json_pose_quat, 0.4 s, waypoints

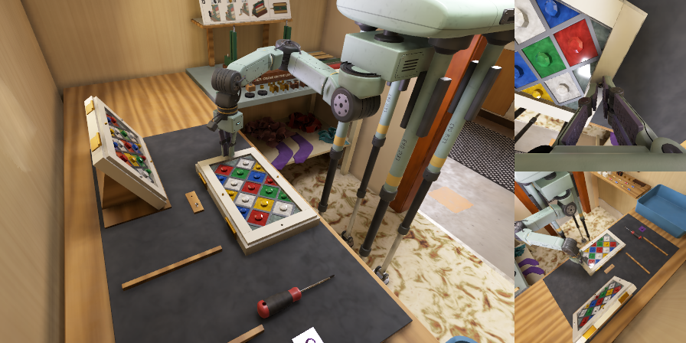R 575 -181 68, 0 0 -100, 41 -91 0, 7. Base. Camera 887 592 622, -38 -69 -61, -89 46 3
{"arm": {"position": [0.575, -0.181, 0.068], "rotation": [0.002, -0.978, -0.211, -0.001], "gripper": 0.007}, "base": [0.000, 0.000, 0.000]}

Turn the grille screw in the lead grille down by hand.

{"arm": {"position": [0.575, -0.176, 0.069], "rotation": [0.002, -0.966, 0.258, 0.002], "gripper": 0.000}}
